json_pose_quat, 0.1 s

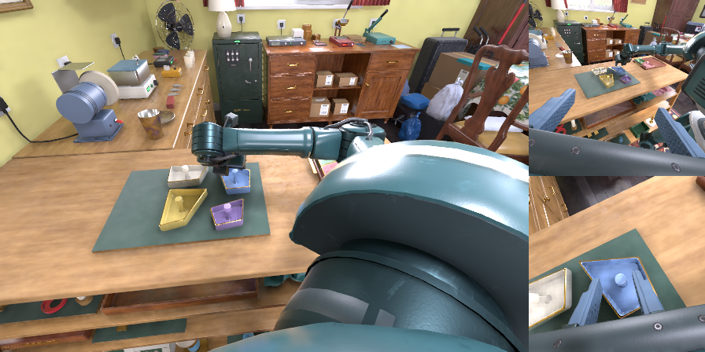R 478 -430 87, 32 -55 -77, -87 -50 0, 42. L 356 287 364, 19 -94 -28, -98 -16 -13, 110. Base. Head -52 40. Camera 81 -68 491, 47 -61 -64, -79 -61 0
{"right": {"position": [0.478, -0.430, 0.087], "rotation": [0.170, 0.814, -0.471, 0.294], "gripper": 0.042}, "left": {"position": [0.356, 0.287, 0.364], "rotation": [0.347, 0.586, -0.546, 0.489], "gripper": 0.110}, "base": [0.000, 0.000, 0.000], "head": [-0.915, 0.697]}

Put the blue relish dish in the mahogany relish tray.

{"right": {"position": [0.481, -0.441, 0.067], "rotation": [0.170, 0.814, -0.471, 0.295]}, "head": [-0.912, 0.696]}
